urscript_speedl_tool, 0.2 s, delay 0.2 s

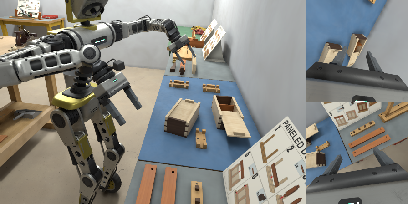R -57 355 608, 59 77 -26, -40 0 -92, 96. L 209 356 1214, 59 77 -25, 80 -60 2, 60. Base. Camera 611, 2 46 89, 100 -4 0

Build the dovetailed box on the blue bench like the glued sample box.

halt
